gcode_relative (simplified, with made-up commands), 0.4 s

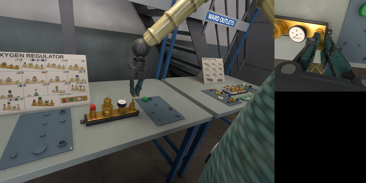R 641 -145 1025, -1 0 -100, -34 -94 0, 14. Camera 181 255 1334, 66 -60 -45, -61 -78 14

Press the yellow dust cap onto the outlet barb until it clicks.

G91 G1 X1.0 Y2.5 Z-4.4 A0.0 B0.0 C0.0 S6.1
